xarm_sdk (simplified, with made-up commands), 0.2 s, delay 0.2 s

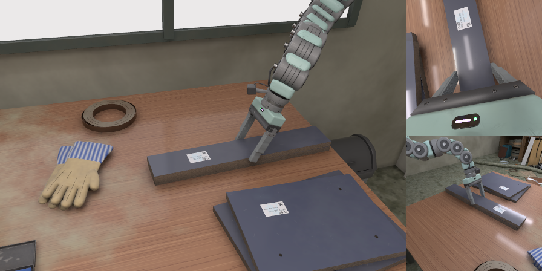R 457 155 837, 41 2 -91, 4 -100 0, 90. Camera 872 962 1525, -26 -77 -59, -95 29 4
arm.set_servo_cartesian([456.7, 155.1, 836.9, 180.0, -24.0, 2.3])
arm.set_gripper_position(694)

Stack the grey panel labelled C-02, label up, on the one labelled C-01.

arm.set_servo_cartesian([456.8, 155.1, 836.9, 180.1, -23.8, 2.2])
arm.set_gripper_position(848)
